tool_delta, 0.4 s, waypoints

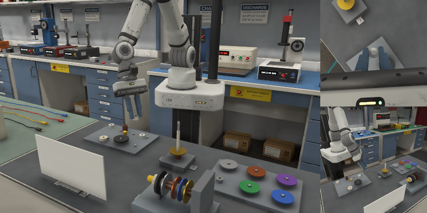R -87 330 878, 20 91 -36, -88 1 -48, 20. Base. Camera 466, 0 32 95, 100 0 0

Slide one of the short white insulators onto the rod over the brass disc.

R652430522508500481496 B500500500
